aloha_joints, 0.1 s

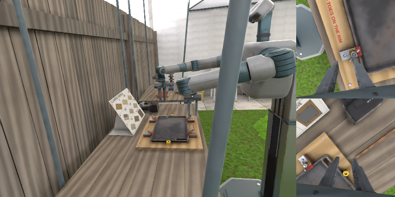R joints 77 48 -80 86 -99 90 83, 666 -364 933, 0 0 -100, -71 -70 0, 35. L joints 75 -13 -99 89 75 -85 6, 422 -223 857, 0 0 -100, 99 -14 0, 40. Torso joints 752. Base. Camera 488 1111 1372, 20 -94 -27, -98 -18 -8
[1.313, -0.227, -1.722, 1.556, 1.312, -1.480, 0.105, 0.32, 1.341, 0.841, -1.392, 1.500, -1.727, 1.569, 1.441, 0.27, 0.752, 0.000, 0.000, 0.000]

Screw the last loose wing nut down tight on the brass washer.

[1.301, -0.190, -1.719, 1.645, 1.293, -1.500, 0.286, 0.31, 1.342, 0.840, -1.392, 1.502, -1.727, 1.570, 1.443, 0.27, 0.752, 0.000, 0.000, 0.000]
